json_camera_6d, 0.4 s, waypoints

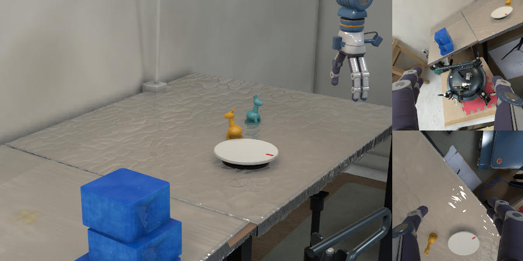R 383 -111 1662, 1 93 36, 27 35 -90, 113, tips 0 -66 146, 12 64 147, -12 64 147. L 375 26 889, -71 44 55, 67 20 72, 126, tips 0 75 145, 12 -74 147, -12 -74 147. Camera 621, 0 -94 -34
{"right": {"position": [0.383, -0.111, 1.662], "rotation": [0.963, -0.103, 0.249, 0.269, 0.348, -0.898], "gripper": 0.113, "thumb": [0.000, -0.066, 0.146], "index": [0.012, 0.064, 0.147], "middle": [-0.012, 0.064, 0.147]}, "left": {"position": [0.375, 0.026, 0.889], "rotation": [-0.208, -0.876, 0.435, 0.669, 0.197, 0.717], "gripper": 0.126, "thumb": [0.000, 0.075, 0.145], "index": [0.012, -0.074, 0.147], "middle": [-0.012, -0.074, 0.147]}}

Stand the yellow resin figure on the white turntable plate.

{"right": {"position": [0.334, -0.101, 1.674], "rotation": [0.755, -0.213, 0.621, 0.644, 0.425, -0.636], "gripper": 0.092, "thumb": [0.000, -0.055, 0.145], "index": [0.012, 0.054, 0.147], "middle": [-0.012, 0.054, 0.147]}, "left": {"position": [0.375, 0.026, 0.889], "rotation": [-0.209, -0.875, 0.436, 0.670, 0.197, 0.716], "gripper": 0.126, "thumb": [0.000, 0.075, 0.145], "index": [0.012, -0.074, 0.147], "middle": [-0.012, -0.074, 0.147]}}
